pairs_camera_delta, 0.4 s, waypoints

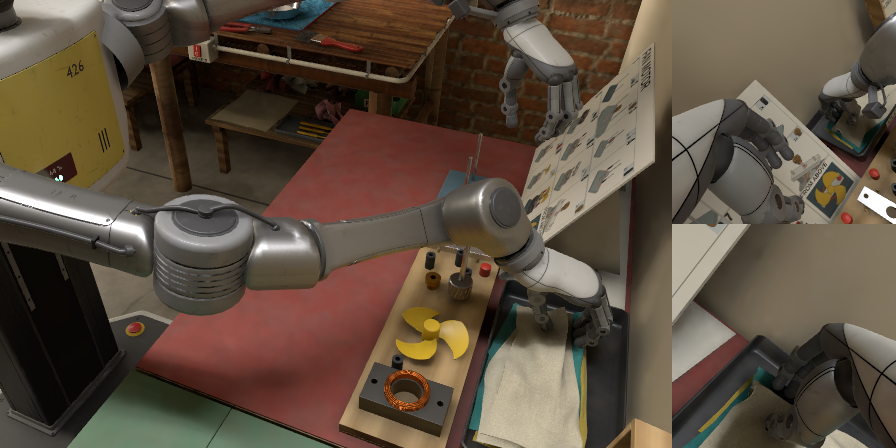R 320 141 839, 15 78 61, 95 6 -32, 26, tips 15 29 134, 25 71 136, 7 71 135, -11 72 131. L 286 -147 892, -2 82 58, -67 -44 59, 39, tips 14 -23 134, 25 -79 136, 7 -79 135, -11 -80 132. Base. Camera 677, 1 -78 -63

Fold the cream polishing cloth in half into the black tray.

R: position x=+0 y=+0 z=+0 grip=-10 thumb thumb_x=+0 thumb_y=+5 thumb_z=-1 index index_x=+0 index_y=-5 index_z=-1 middle middle_x=+0 middle_y=-3 middle_z=+0 ring ring_x=+0 ring_y=-5 ring_z=+0 | L: position x=+0 y=+0 z=+0 thumb thumb_x=+0 thumb_y=+0 thumb_z=+0 index index_x=+0 index_y=+0 index_z=+0 middle middle_x=+0 middle_y=+0 middle_z=+0 ring ring_x=+0 ring_y=+0 ring_z=+0 | base forward=+0 left=+0 turn_left=+0.0
